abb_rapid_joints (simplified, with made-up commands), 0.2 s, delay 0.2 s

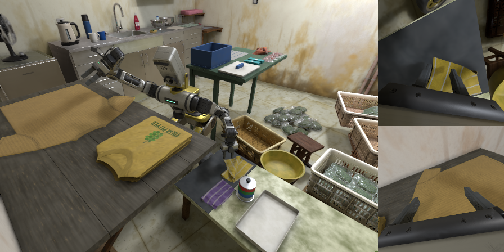R joints 130 33 -77 86 60 -106 -120, 515 -226 640, 81 -35 -46, -39 -92 1, 110. L joints -57 2 59 139 47 -98 10, 39 418 47, 0 0 -100, -68 74 0, 45. Torso joints 6. Base. Camera 1018 773 1003, -68 -47 -56, -56 83 -2
T_ROB_R: MoveAbsJ [130.3,32.8,-77.5,86.4,60.1,-106.3,-119.6], v10, fine, tool0;
T_ROB_R: g_MoveTo 110.0;
T_ROB_L: MoveAbsJ [-57.1,1.9,59.1,139.0,47.3,-98.0,9.7], v10, fine, tool0;
T_ROB_L: g_MoveTo 45.1;
Set_torso [5.5];
Set_base [0.0,0.0,0.0];

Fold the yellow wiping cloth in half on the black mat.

T_ROB_L: MoveAbsJ [-54.2,1.2,53.8,136.6,41.5,-96.1,12.8], v150, fine, tool0;
T_ROB_L: g_MoveTo 35.3;
